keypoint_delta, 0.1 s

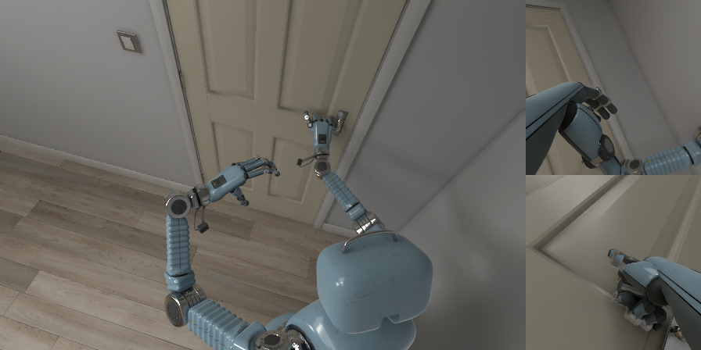R 270 963 946, 0 57 82, 0 -82 57, 0, tips 65 134 67, 23 79 78, 5 71 62, -13 70 61, -31 78 81. L 24 776 481, 63 77 12, -64 60 -48, 108, tips 16 -23 126, 25 -155 127, 6 -155 127, -11 -156 122, -28 -156 103. Camera 1952, 4 83 56, 100 -4 0

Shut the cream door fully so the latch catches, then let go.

R497502491500500500501500500t497502499i500499498m500500498r500500498l500499499 L500500500i500500500m500500500r500500500
